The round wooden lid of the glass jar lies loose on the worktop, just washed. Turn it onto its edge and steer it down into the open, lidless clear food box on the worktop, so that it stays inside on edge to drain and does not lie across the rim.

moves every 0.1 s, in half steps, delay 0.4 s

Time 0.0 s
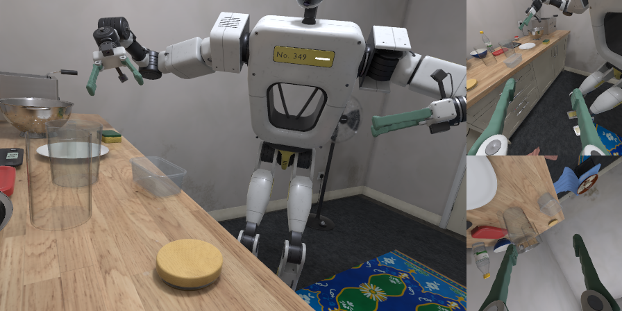C514 R417513466541551425591468528124e405493592 L595518443414539532544524587124e712488476

hold
R508500494499502496500
R521500485497506487500
R539504469495510480500
R560506452492512475500
R574508437493514471500
R579508427493516469500
R577508427495516470500
R572508430497514472500
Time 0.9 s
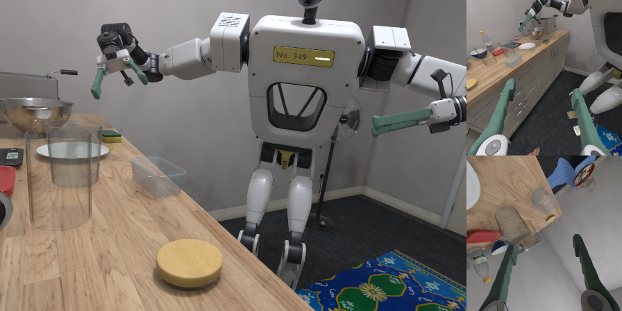C514 R423513461543544421588459525124e406496592 L595518443414539532544524587124e712488476

R565508432496514474500
R560510435498516477500
R558512436502516478500
R553512439505514481500
R551512441506514485500e525564426
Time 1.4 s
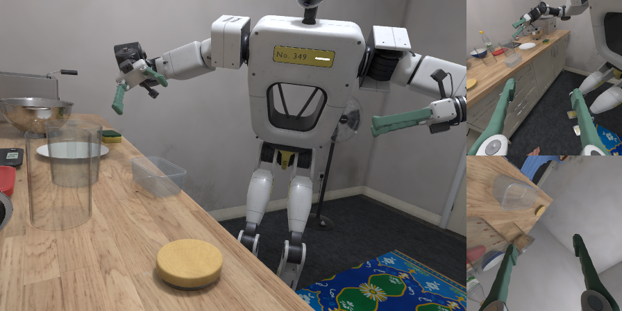C514 R443515441541530414577438515124e406503584 L595518443414539532544524587124e712488476

R548512442509514488500e535572420
R548514442514514495500e539566405
R549516440515512504500e545556390
R549518438518510511500e555548376
R551520431520508518500e572542358
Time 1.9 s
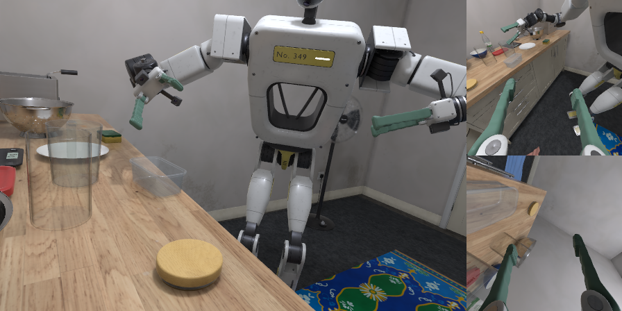C514 R458519424534526410565424503124e408514567 L595518443414539532544524587124e712488476

R557524424521506522500e579522349
R560526419520506526500e569494353
R559528414518506527500
R558530414517504529500
R553532415517504529500
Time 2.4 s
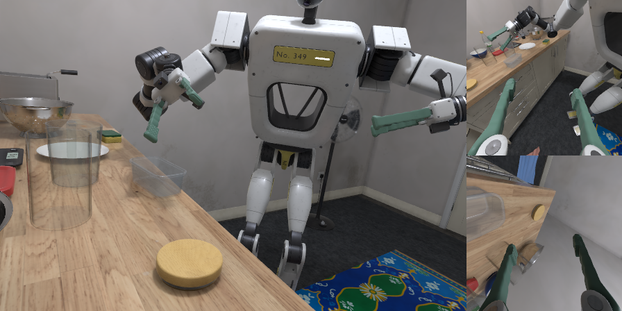C514 R474525404521545413572433483124e427531526 L595518443414539532544524587124e712488476

R549538414517504529500
R545544413515504531500
R537552413513504530500
R528558414513504530500
R515560425513502530500
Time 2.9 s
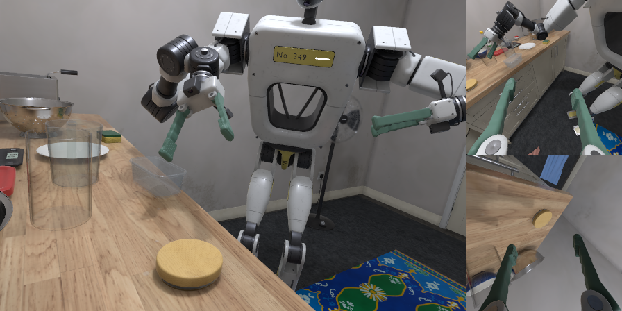C514 R488532382505560421585456472124e442524499 L595518443414539532544524587124e712488476

R503558439511502530500
R494546459508502525500
R491530477505502520500
R492516492503500511500
R496506499
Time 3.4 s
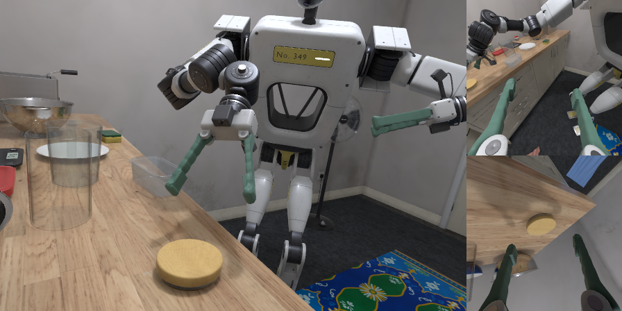C514 R496548358481570431593490465124e464506475 L595518443414539532544524587124e712488476

hold
hold
R499520487498508499500
R498540477498514499500
R495554472498510499500
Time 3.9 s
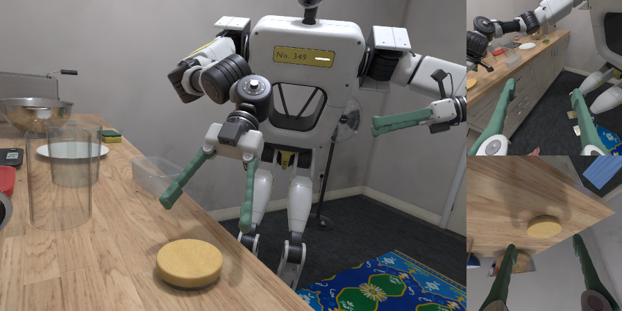C514 R495552355474569433594501465124e468503472 L595518443414539532544524587124e712488476

R489556470
R489542479
R492522490498500499460
R497512495498500499460
R499508498500500500460
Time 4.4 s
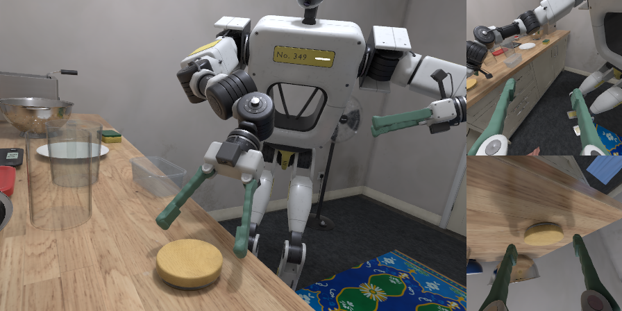C514 R493563349470569434591500458124e477502470 L595518443414539532544524587124e712488476

R501502498500500500460
R499500498500500500460
R498502499500500500460
R499500502500500500490
R499500502500500500490
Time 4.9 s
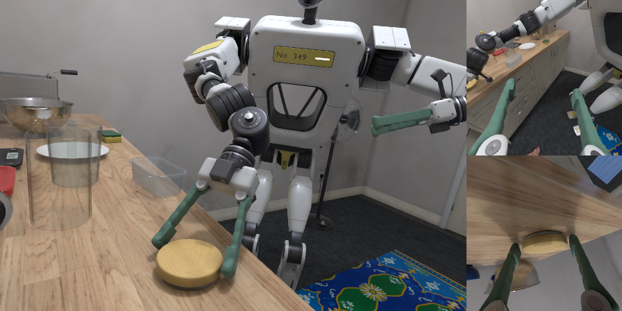C514 R493566347470569434591500458098e480502470 L595518443414539532544524587124e712488476

R500500500500500500490
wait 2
R500492500500498500500
R500482500498496501500
R496468501492488508500
R494458507488478515500
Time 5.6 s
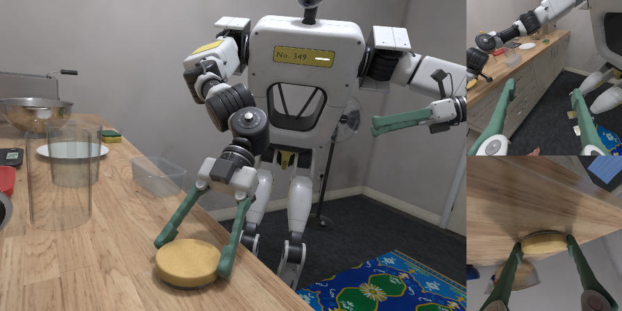C514 R492566347470569434591499458097e480502470 L595518443414539532544524587124e712488476

R492456514487474519500
R491458518486472521500
R488462522488474524500
R487464526490474524500
R487466528491476527500
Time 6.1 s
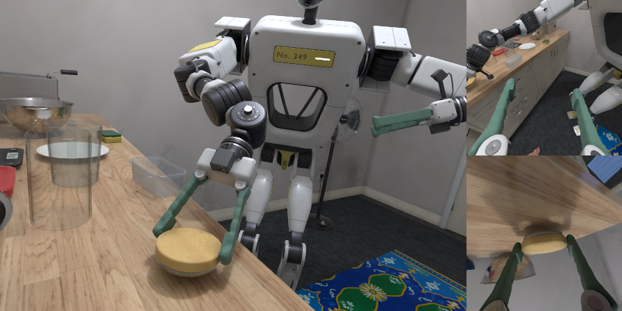C514 R492558348473561426595505469097e465502473 L595518443414539532544524587124e712488476

R484470529494478530500
R484472531496478530500
R483474533498478531500
R483476535500480531500
R482476537500482531500
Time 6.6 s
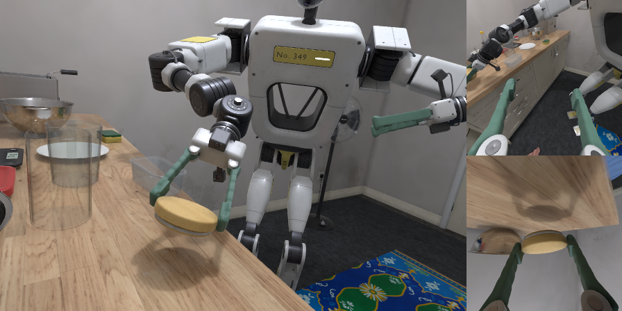C514 R489549355479548415597524489097e449497477 L595518443414539532544524587124e712488476

R482478537502482532500
R482482539504482532500
R480484538506482533500
R482484539508482533500
R482486539508482533500
